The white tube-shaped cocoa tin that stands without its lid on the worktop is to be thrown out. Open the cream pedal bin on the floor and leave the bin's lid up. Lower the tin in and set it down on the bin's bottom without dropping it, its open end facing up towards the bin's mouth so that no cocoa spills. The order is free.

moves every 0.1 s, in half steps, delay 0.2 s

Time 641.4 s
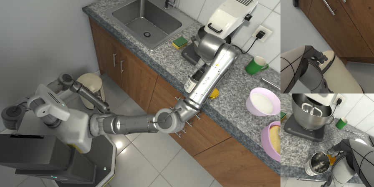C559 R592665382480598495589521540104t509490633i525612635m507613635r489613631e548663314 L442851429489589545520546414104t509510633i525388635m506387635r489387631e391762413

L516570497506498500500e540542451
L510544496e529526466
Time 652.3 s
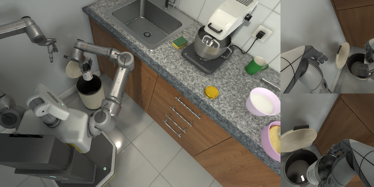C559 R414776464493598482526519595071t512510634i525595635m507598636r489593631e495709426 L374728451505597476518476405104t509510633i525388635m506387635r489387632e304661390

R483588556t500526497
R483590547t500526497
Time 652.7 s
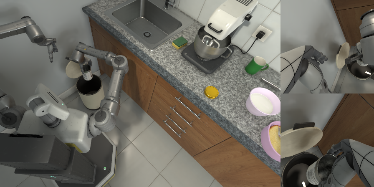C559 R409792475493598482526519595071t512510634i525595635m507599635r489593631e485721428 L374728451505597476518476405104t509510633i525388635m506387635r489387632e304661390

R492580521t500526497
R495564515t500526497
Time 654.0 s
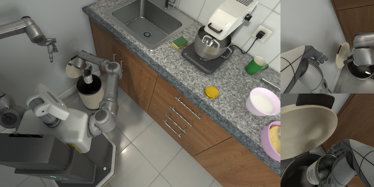C559 R406815481492598483526518595071t512510634i525595635m507598635r489593632e478733428 L374728451505597476518476405104t509510633i525388635m506387635r489387632e304661390

Rt500527496
Rt500526497
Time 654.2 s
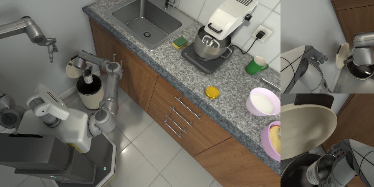C559 R406815481492598483526518595071t512510634i525595635m507599635r489593632e478733428 L374727451505597476518476405104t509510633i525388635m506387635r489387632e304661390

R501498499t500526497 L501500499
R501506499t500526497e497512500 L501508499e504510504
R501516499t500526497e497526500 L501520499e503522503
R501528499t500526497e497538500 L501532499e503536503
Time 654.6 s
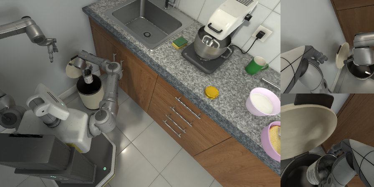C559 R406815481492598483526518595071t512510634i525595635m507598635r489593632e478734428 L374728451505597476518476405104t509510633i525388635m506387635r489387632e304662390

R501538499t500526497e497544500 L501540499e501544504
R501548499t500526497e496550498 L503548497e503548506
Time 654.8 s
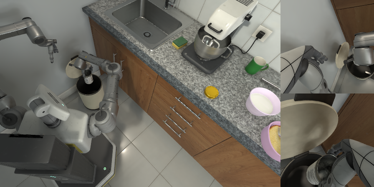C559 R406818481492598483526519595071t512510634i525595635m507598635r489593632e478738428 L374731451505597476518476405104t509510633i525388635m506387635r489387632e304665390

R501550499t500526497e494552500 L503550497e501548507
R500540497t500526497e497546500 L502542496e501544504
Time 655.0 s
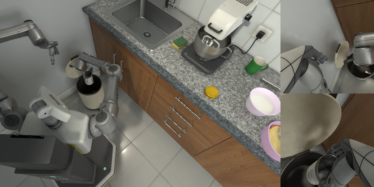C559 R406825481492598483526519595071t512510634i525595635m507598635r489593632e478743428 L374737451505597476518476405104t509510633i525388635m506387635r489387632e304670390

R500532500t500527497e497542500 L500536497e503542503
R501534499t500527497e497542500 L500538497e503544503
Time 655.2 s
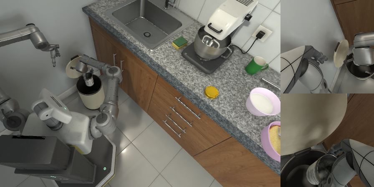C559 R406830481492598483526519595071t512510634i525595635m507598635r489593632e478748427 L374742451505597476518476405104t509510633i525388635m506387635r489387632e304675390

R501538499t500527496e497544500 L501542499e503546506
R501538499t500527496e497544500 L501540499e503544506
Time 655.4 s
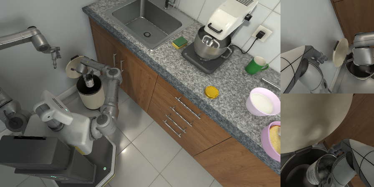C559 R406833481492598483526518595071t512510634i525595635m507598635r489593632e478752428 L374746451505597476518476405104t509510633i525388635m506387635r489387632e304679390

R500534500t500526496e497542500 L503536497e504542504
R501536499t500526497e497544500 L503536497e503544503
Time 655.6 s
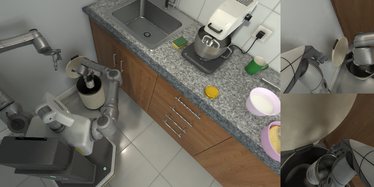C559 R406838481492598483526518595071t512510634i525595635m507599635r489593632e478757428 L374751451505597476518476405104t509510633i525388635m506387635r489387632e304684390

R501540499t500526497e497546500 L501540499e503546506
R501538499t500526497e497546500 L501540499e501544504
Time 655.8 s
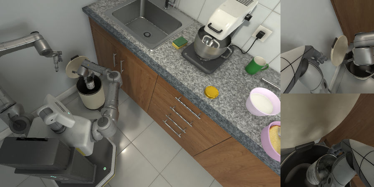C559 R406843481492598483526518595071t512510634i525595635m507598636r489593632e478761428 L374756451505597476518476405104t509510633i525388635m506387635r489387632e304688390

R499536499t500527497e497544500 L501540499e501542504
R501532499t500527497e497540500 L500536497e503542503
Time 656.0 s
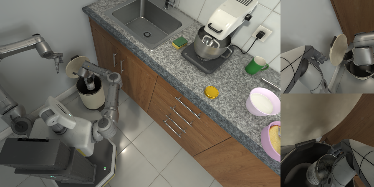C559 R406847481492598483526519595071t512510634i525595635m507598636r489593632e478766428 L374759451505597476518476405104t509510633i525388635m506387635r489387632e304693390

R501536499t500527497e497542500 L500538497e503542503
R500536500t500526497e497544500 L501538499e503544503
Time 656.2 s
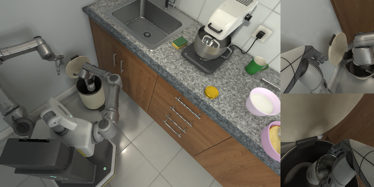C559 R406851481492598483526519595071t512510634i525595635m507598635r489593632e478770428 L374764451505597476518476405104t509510633i525388635m506387635r489387632e304697390

R500532500t500526497e499542501 L501532499e503544503
R501520499t500527496e500532500 L501522499e504536502
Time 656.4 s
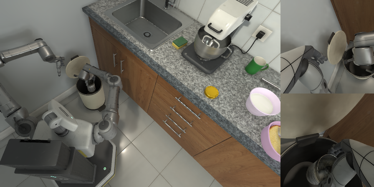C559 R406856481492598483526518595071t512510634i525595635m507598636r489593632e478774428 L374768451505597476518476405104t509510633i525388635m506387635r489387632e304701390

R501506499t500527496
Rt500526497
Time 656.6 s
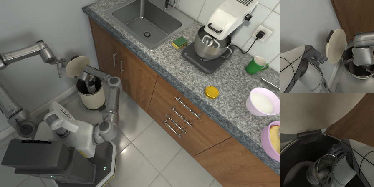C559 R406859481492598483526518595071t512510634i525595635m507598635r489593632e478778428 L374772451505597476518476405104t509510633i525388635m506387635r489387632e304705390

Rt500526497
Rt500526497
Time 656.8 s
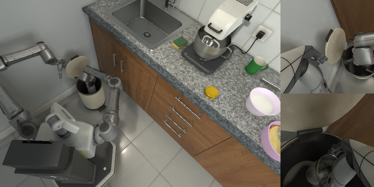C559 R406860481492598483526518595071t512510634i525595635m507599635r489593632e478778428 L374772451505597476518476405104t509510633i525388635m506387635r489387632e304706389

Rt500526497
Rt500526497
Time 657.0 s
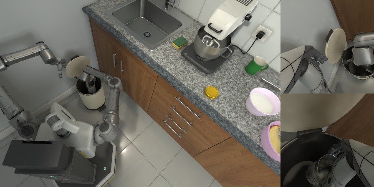C559 R406860481492598483526518595071t512510634i525595635m507598635r489593632e478778428 L374772451505597476518476405104t509510633i525388635m506387635r489387632e304706390

R501506499t500526497
R501518499t500526497
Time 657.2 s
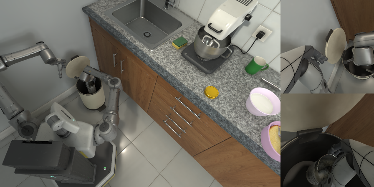C559 R406860481492598483526518595071t512510634i525595635m507598635r489593632e478778428 L374772451505597476518476405104t509510633i525388635m506387635r489387632e304706390

R500538497t500527497
R500556497t500527497
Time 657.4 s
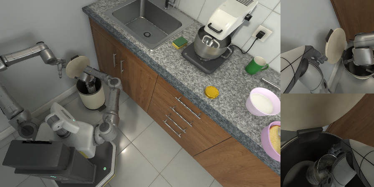C559 R406863481492598483526519595071t512510634i525595635m507598635r489593632e478779427 L374772451505597476518476405104t509510633i525388635m506387635r489387632e304706390

R503570497t500527497
R503574497t500526496
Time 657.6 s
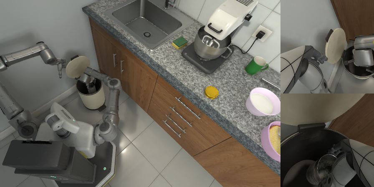C559 R406871481492598483526519595071t512510634i525595635m507598635r489593632e476783427 L374772451505597476518476405104t509510633i525388635m506387635r489387632e304706390

R503576497t500527496
R503576497t500526496
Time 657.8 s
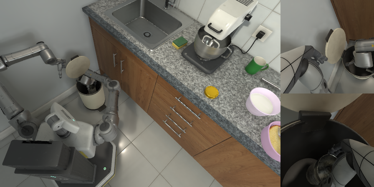C559 R406877481492598483526519595071t512510634i525595635m507598635r489593632e475788426 L374772451505597476518476405104t509510633i525388635m506387635r489387632e304706390

R503572497t500526497
R503570497t500526497
